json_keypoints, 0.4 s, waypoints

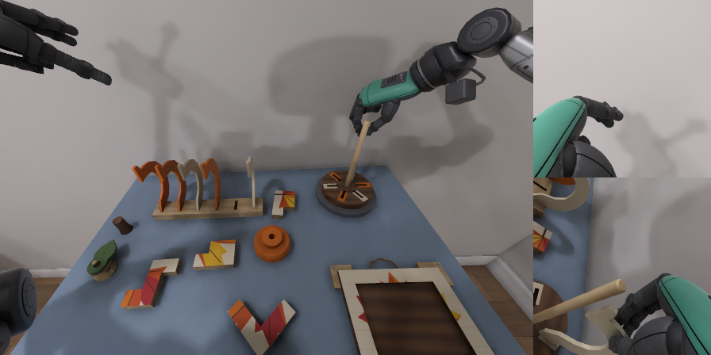R 652 -116 171, 25 -3 -97, 26 97 4, 0, tips 15 40 124, 23 54 125, 6 54 125, -10 43 56, -22 41 51. L 479 362 365, 81 -26 -53, -51 -76 -40, 96, tips 15 12 123, 23 -106 124, 6 -106 125, -10 -40 67, -21 -39 60. Base. Head 12 28. Camera 200 19 411, 72 18 -67, 20 -98 -5
{"right": {"points": [621.2, -112.9, 287.0, 649.2, -125.6, 170.6, 654.3, -106.3, 171.4], "thumb": [14.7, 40.0, 123.6], "index": [23.1, 54.3, 125.2], "middle": [6.0, 53.7, 125.0], "ring": [-10.1, 43.0, 56.1], "little": [-21.7, 41.5, 50.9]}, "left": {"points": [381.8, 393.7, 428.3, 449.4, 318.0, 341.9, 508.4, 406.4, 388.5], "thumb": [15.1, 12.3, 123.0], "index": [23.3, -105.5, 124.3], "middle": [5.9, -106.2, 125.3], "ring": [-9.6, -39.8, 66.6], "little": [-21.4, -39.0, 59.6]}, "base": [0.0, 0.0, 0.000], "head": [0.209, 0.490]}

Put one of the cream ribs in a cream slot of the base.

{"right": {"points": [620.6, -113.0, 276.7, 648.6, -125.6, 160.3, 653.8, -106.3, 161.1], "thumb": [20.1, 86.0, 91.7], "index": [17.8, 29.5, 111.5], "middle": [4.1, 28.6, 108.0], "ring": [-10.3, 42.9, 56.0], "little": [-21.3, 41.5, 50.9]}, "left": {"points": [381.8, 393.6, 428.3, 449.4, 317.9, 341.9, 508.4, 406.3, 388.5], "thumb": [15.0, 12.0, 123.1], "index": [22.6, -105.7, 124.2], "middle": [5.5, -106.2, 125.3], "ring": [-9.7, -39.9, 66.6], "little": [-21.0, -38.7, 59.8]}, "base": [-0.2, 0.1, 0.000]}
